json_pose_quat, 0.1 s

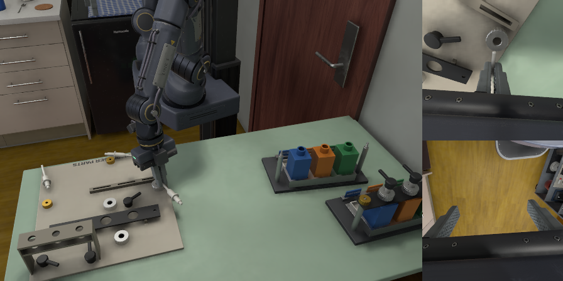R 251 -279 305, 0 0 -100, 0 100 0, 110. L 291 497 61, -5 18 -98, -98 -18 2, 4. Base. Camera 510 1196 775, -37 -69 -62, -88 47 1
{"right": {"position": [0.251, -0.279, 0.305], "rotation": [0.001, 0.000, -1.000, 0.000], "gripper": 0.110}, "left": {"position": [0.291, 0.497, 0.061], "rotation": [0.054, -0.763, 0.639, 0.081], "gripper": 0.004}, "base": [0.000, 0.000, 0.000]}

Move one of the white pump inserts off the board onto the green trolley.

{"right": {"rotation": [0.000, 0.000, -1.000, 0.000]}, "left": {"position": [0.242, 0.504, 0.046], "rotation": [0.067, -0.794, 0.596, 0.101], "gripper": 0.000}}
